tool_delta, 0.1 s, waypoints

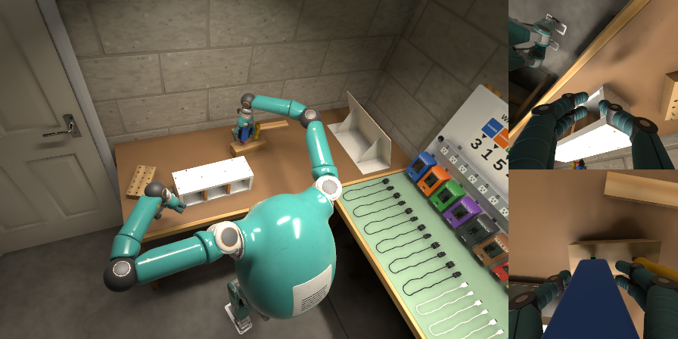R 76 1096 1127, -2 100 2, 86 0 51, 63, tips 0 -41 145, 12 40 146, -12 39 146. L -196 1104 680, 18 92 34, -89 1 45, 14, tips 0 16 146, 12 -15 147, -12 -15 147. Base. Camera 1234, 9 77 64, 99 -12 0

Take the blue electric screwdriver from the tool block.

R500500501500500500501t500499500i500500500m500500500 L500500500500500501501t500500500i500500500m500501500 B500500500
